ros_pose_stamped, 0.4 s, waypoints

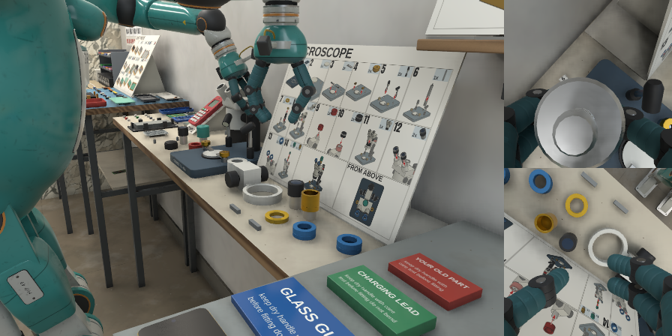R 420 -306 174, -1 -1 -100, -64 77 0, 34, tips 0 -26 145, 12 25 147, -12 25 147. L 533 -10 127, 29 -36 -89, -80 -60 -2, 28, tips 0 22 145, 12 -23 146, -12 -24 147. Base. Camera 34 -898 305, 46 83 -31, 87 -49 0
right_pose: {position: {x: 0.4199, y: -0.3060, z: 0.1735}, orientation: {x: 0.342, y: -0.940, z: 0.001, w: 0.004}}
right_gripper: {position: 0.0338}
right_thumb: {thumb_x: 0.0000, thumb_y: -0.0259, thumb_z: 0.1454}
right_index: {index_x: 0.0115, index_y: 0.0251, index_z: 0.1466}
right_middle: {middle_x: -0.0115, middle_y: 0.0250, middle_z: 0.1467}
left_pose: {position: {x: 0.5333, y: -0.0096, z: 0.1267}, orientation: {x: 0.869, y: -0.434, z: 0.218, w: 0.097}}
left_gripper: {position: 0.0281}
left_thumb: {thumb_x: 0.0000, thumb_y: 0.0221, thumb_z: 0.1447}
left_index: {index_x: 0.0115, index_y: -0.0225, index_z: 0.1461}
left_middle: {middle_x: -0.0115, middle_y: -0.0237, middle_z: 0.1465}
base: {forward: 0.0000, left: 0.0000, turn_left: 0.000}

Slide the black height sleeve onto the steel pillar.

right_pose: {position: {x: 0.4198, y: -0.3060, z: 0.1737}, orientation: {x: 0.342, y: -0.940, z: 0.001, w: 0.004}}
right_gripper: {position: 0.0340}
right_thumb: {thumb_x: 0.0000, thumb_y: -0.0263, thumb_z: 0.1449}
right_index: {index_x: 0.0115, index_y: 0.0253, index_z: 0.1467}
right_middle: {middle_x: -0.0115, middle_y: 0.0255, middle_z: 0.1468}
left_pose: {position: {x: 0.5315, y: -0.0094, z: 0.1264}, orientation: {x: 0.869, y: -0.434, z: 0.216, w: 0.097}}
left_gripper: {position: 0.0400}
left_thumb: {thumb_x: 0.0000, thumb_y: 0.0311, thumb_z: 0.1452}
left_index: {index_x: 0.0115, index_y: -0.0316, index_z: 0.1463}
left_middle: {middle_x: -0.0115, middle_y: -0.0322, middle_z: 0.1467}
